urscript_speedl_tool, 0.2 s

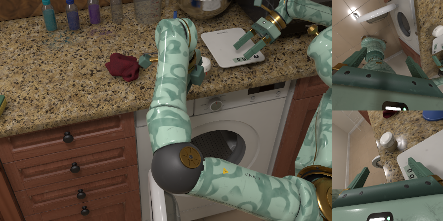R 250 801 1151, -74 59 -31, -12 34 93, 110. L 57 688 788, 18 96 20, 40 -26 88, 110. Camera 1803, 0 68 73, 100 0 0

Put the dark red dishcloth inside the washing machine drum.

speedl(in_tool([-0.083, -0.036, -0.065, -0.15, 0.75, 0.02]), a=5) # right
rq_move(0) # right
speedl(in_tool([0.027, -0.045, -0.016, -0.16, -0.05, -0.05]), a=5) # left
rq_move(0) # left
